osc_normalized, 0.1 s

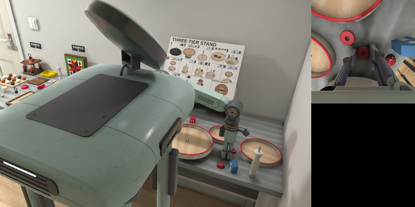R 570 -270 22, 0 0 -100, -97 -26 0, 34. Base. Camera -429 -346 816, 79 36 -49, 42 -91 1

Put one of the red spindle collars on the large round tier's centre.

[0.000, 0.000, 0.038, 0.000, 0.000, 0.000, 0.50, 0.000, 0.000, 0.000]
